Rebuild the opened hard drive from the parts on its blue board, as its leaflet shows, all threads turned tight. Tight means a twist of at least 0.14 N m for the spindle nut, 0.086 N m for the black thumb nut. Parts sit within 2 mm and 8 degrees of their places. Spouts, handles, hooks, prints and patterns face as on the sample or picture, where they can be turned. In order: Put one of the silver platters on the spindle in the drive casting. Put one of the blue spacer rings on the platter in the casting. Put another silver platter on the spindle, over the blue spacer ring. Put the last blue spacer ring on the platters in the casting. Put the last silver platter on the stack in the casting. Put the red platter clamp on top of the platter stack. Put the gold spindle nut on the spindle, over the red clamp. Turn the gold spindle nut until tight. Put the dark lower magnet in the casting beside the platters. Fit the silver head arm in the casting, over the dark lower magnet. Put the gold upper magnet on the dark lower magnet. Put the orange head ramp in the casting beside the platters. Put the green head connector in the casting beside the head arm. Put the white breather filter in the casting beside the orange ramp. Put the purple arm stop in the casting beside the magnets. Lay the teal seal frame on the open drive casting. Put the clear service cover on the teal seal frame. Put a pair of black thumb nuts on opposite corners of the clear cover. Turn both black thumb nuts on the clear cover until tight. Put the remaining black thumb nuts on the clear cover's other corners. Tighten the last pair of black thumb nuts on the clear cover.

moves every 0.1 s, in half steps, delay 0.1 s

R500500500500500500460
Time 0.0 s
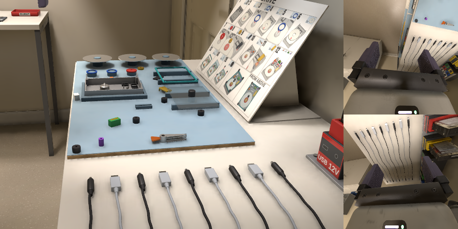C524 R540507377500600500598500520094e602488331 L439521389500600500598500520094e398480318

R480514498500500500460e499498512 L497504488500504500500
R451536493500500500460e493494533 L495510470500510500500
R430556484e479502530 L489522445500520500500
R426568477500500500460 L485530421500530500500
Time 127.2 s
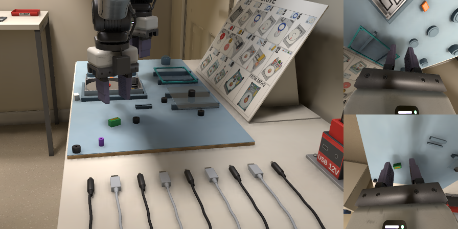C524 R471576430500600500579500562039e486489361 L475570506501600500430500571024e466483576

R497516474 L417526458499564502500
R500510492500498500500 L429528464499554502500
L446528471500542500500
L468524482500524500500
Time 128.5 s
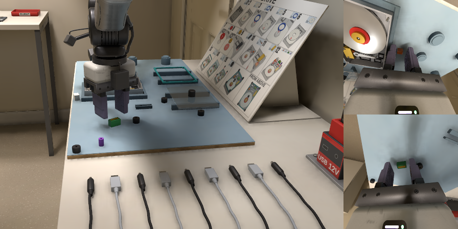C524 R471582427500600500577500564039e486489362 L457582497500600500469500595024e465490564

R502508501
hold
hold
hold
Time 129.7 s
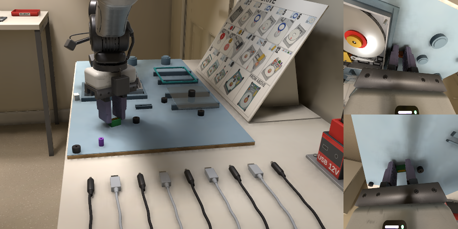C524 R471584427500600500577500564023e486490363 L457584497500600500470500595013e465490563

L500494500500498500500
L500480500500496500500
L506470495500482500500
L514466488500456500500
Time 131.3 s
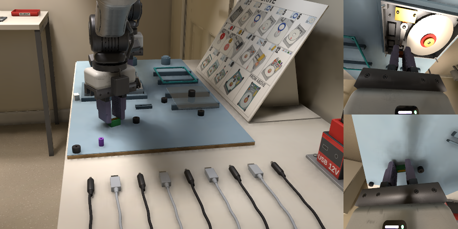C524 R471584427500600500577500564023e486490363 L471578486500600500402500481013e446489551

hold
hold
L500510500
L501518498
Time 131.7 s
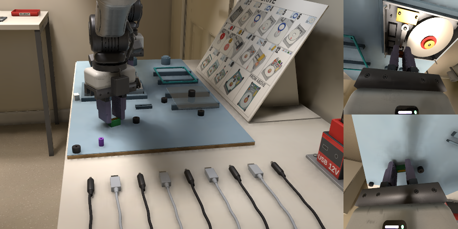C524 R471584427500600500577500564023e486490363 L471578486500600500402500480013e446490550

L501516498
L500508500
L499504502
L500504500
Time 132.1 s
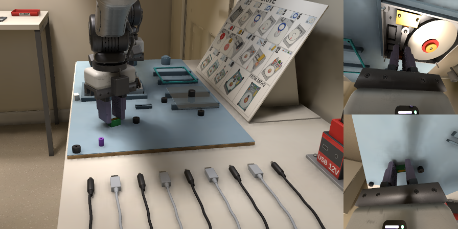C524 R471584427500600500577500564023e486490363 L471581486500600500402500480013e446490549

hold
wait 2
L500500500500500500510
L500500500500500500505
hold
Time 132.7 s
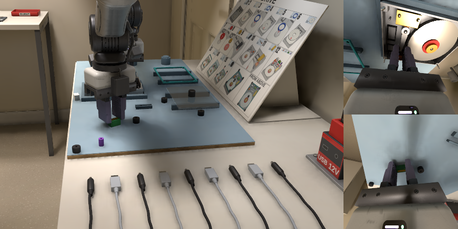C524 R471584427500600500577500564023e486490363 L471582486500600500402500480013e447490549

hold
hold
hold
R501486502500498500500 L498484501500504500500
R501472509500494500500 L489468503500510500500
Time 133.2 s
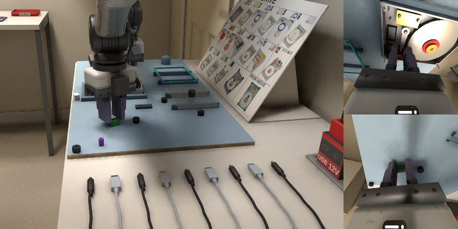C524 R471583427500600500577500564023e486489362 L471581486500600500402500480018e446490550

R504462535500478500500 L460460507500532500500
R507460567500460500500 L430460510500556500500
R511464593500446500500 L409466516500574500500
R512472604500440500500e557526588 L400474518500582500500
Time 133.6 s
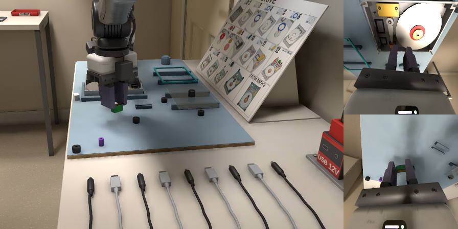C524 R472575437500600500561500579023e492492369 L461573487500600500400500510018e445486558

R512482606499436502500 L397482517500586500500
R512490606499434502500 L399488515500584500500
R512500606500434500500 L412496515500572500500
R513508602500438500500 L430500510500558500500
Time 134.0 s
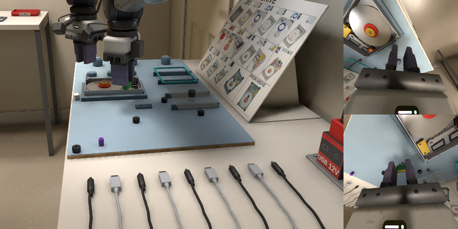C524 R474572460500600500518500598023e503496393 L439569490500600500425500566018e445484562

R511516587500448500500 L454504507500538500500
R507524565500460500500 L476506503499520502500
R503524537500476500500 L490504499501508502500
R501520517502490501500
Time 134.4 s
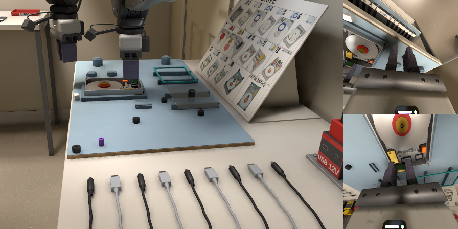C524 R476576477500600499482501598023e506496410 L430570492500600500444500583018e445484562

L499500498500500500500
R500504500500500500500
hold
hold
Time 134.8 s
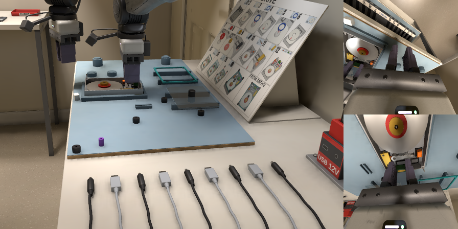C524 R477578478500600500480500598023e506496411 L430570492500600500444500583018e445484562

R499508498
R499518498
R500516500
R499510502
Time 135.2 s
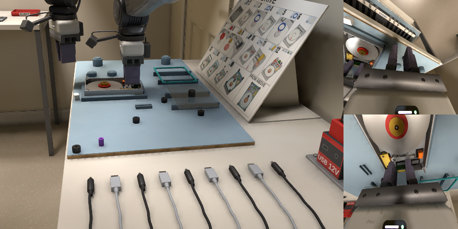C524 R476581478500600500480500598023e505496411 L430570492500600500444500583018e445484562

hold
hold
hold
R502500501500500500510
R502500501500500500505
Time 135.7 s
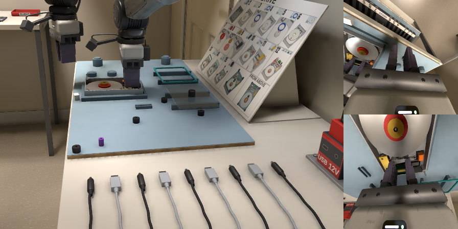C524 R476581478500600500480500598023e504496412 L430570492500600500444500583018e445484562

hold
hold
hold
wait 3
R499484498 L500500500500500500508
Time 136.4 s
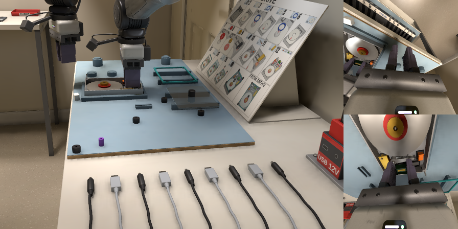C524 R477581478500600500480500598028e504496412 L430570492500600500444500583018e445484562

R499466491 L501500498
R497454461500508500500 L505502485500502500500
R491450428500514500500 L511502466500504500500
R486462395500520500500 L517504438500506500500
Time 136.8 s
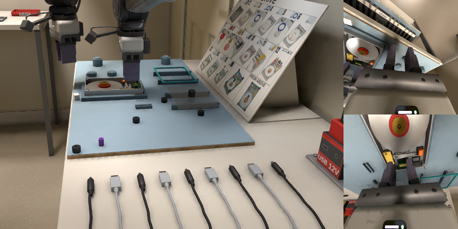C524 R476574473500600500484500599028e507495402 L431570490500600500445500583026e445486559

R485480378500524500500e499486387 L524508422500508500500e515532436
R483496369500526500500 L529514406500512500500
R483506369500526500500 L532518401500512500500
R480512368498526501500 L526520414500510500500
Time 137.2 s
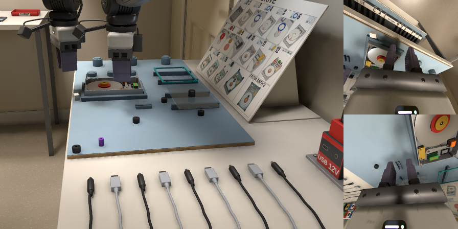C524 R473570448500600501501499600028e505491377 L436573472500600500451500587026e448493543

R481516371498526499500 L518522434500508500500
R484520374500524500500 L511522464
R481522377500524500500 L505516483
R484524395500522500500 L501510496
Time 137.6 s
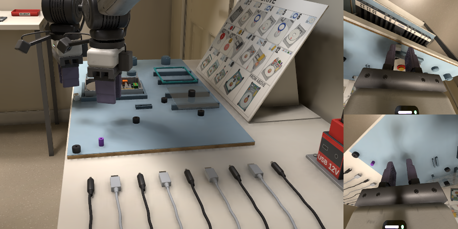C524 R469573420500600500520500598028e498483355 L440577460500600500455500589026e450495532

R489522419500516500500e482472455
R495518448500510500500
R498512472500506500500
R497506489
